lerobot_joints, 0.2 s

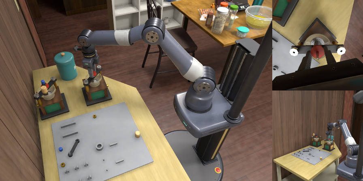R joints 30 52 45 0 82 -2, 581 -304 180, 1 -1 -100, -47 -88 0, 39. Torso joints 590. Base. Camera 645 656 977, -22 -67 -71, -95 33 -1
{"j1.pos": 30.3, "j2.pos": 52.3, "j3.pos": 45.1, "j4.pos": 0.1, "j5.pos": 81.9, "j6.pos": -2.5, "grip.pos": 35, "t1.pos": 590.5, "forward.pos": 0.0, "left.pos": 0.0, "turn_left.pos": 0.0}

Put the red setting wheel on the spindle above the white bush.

{"j1.pos": 30.3, "j2.pos": 52.3, "j3.pos": 45.0, "j4.pos": 0.1, "j5.pos": 81.9, "j6.pos": -2.5, "grip.pos": 46, "t1.pos": 590.4, "forward.pos": 0.0, "left.pos": 0.1, "turn_left.pos": 0.0}
